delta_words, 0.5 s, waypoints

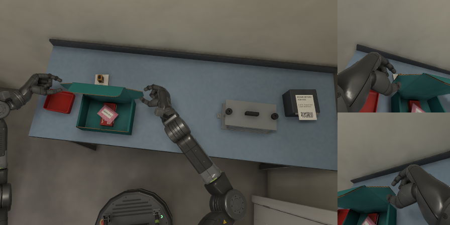R -97 868 320, -81 50 32, 37 -1 93, 14, tips 15 27 124, 15 67 125, 6 44 75, -10 40 66, -21 39 60. L -445 869 360, 86 50 13, 15 0 -99, 14, tips 15 -26 125, 15 -67 126, 6 -44 74, -10 -40 66, -21 -39 59. Base. Camera 1050, 0 96 27, 100 0 0

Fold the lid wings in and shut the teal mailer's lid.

R left 26 away 3 tipaway 0 close 9t500507500i500495500m500500500r500500500l500500500 L right 25 up 1 near 2 tipaway 0 close 14t500490500i500510500m500500500r500500500l500500500 B500500500
